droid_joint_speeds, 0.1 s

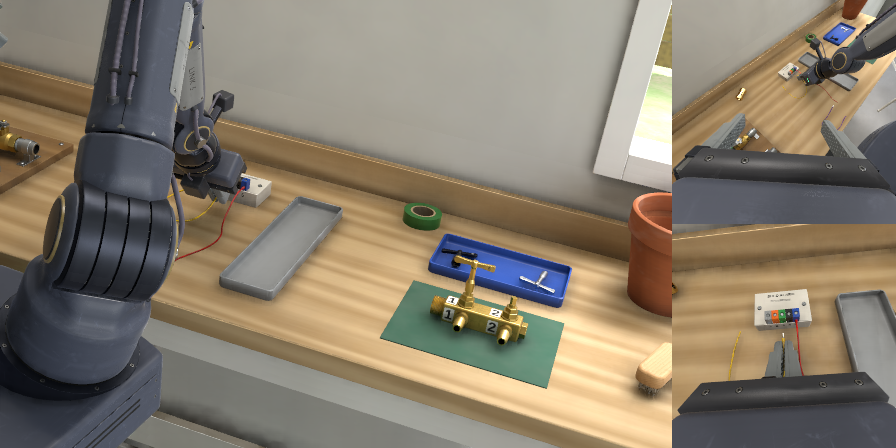R joints -41 48 -26 113 44 -15 150, 541 -62 31, 66 5 -75, 8 -100 0, 2. L joints -4 -24 -9 125 18 47 111, 354 205 279, 56 -49 -67, -72 -69 -9, 110. Torso joints 472. Camera -678 -715 697, 84 31 -45, 41 -90 13

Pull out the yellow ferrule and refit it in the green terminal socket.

[-0.02, 0.05, -0.07, -0.12, 0.06, 0.11, -0.05, 1.00, 0.00, 0.00, 0.00, 0.00, 0.00, 0.00, 0.00, 0.00, 0.000]
